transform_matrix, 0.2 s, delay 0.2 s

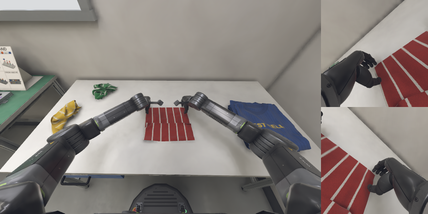R 594 -160 840, 8 1 -100, 99 8 8, 44, tips 15 17 124, 21 76 126, 4 76 125, -13 77 122, -28 78 109. L 590 84 840, 8 -1 -100, -100 2 -8, 43, tips 15 -18 125, 21 -76 126, 4 -76 125, -13 -77 122, -28 -78 110. Base. Head 0 47. Camera 80 -1 1425, 67 0 -74, 0 -100 0
right matrix: -0.084 0.993 0.077 0.594 0.996 0.084 0.008 -0.160 0.001 0.078 -0.997 0.840; gripper: 0.044; thumb: 0.015 0.017 0.124; index: 0.021 0.076 0.126; middle: 0.004 0.076 0.125; ring: -0.013 0.077 0.122; little: -0.028 0.078 0.109
left matrix: -0.016 -0.997 0.080 0.590 -1.000 0.016 -0.006 0.084 0.005 -0.080 -0.997 0.840; gripper: 0.043; thumb: 0.015 -0.018 0.125; index: 0.021 -0.076 0.126; middle: 0.004 -0.076 0.125; ring: -0.013 -0.077 0.122; little: -0.028 -0.078 0.110
base: 0.000 0.000 0.000
head: 0.000 0.821

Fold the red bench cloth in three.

right matrix: -0.079 0.997 0.022 0.609 0.997 0.079 0.002 -0.158 0.000 0.022 -1.000 0.839; ring: -0.013 0.076 0.122; little: -0.027 0.078 0.110
left matrix: -0.007 -1.000 0.026 0.606 -1.000 0.007 -0.005 0.085 0.005 -0.026 -1.000 0.839; little: -0.028 -0.079 0.110
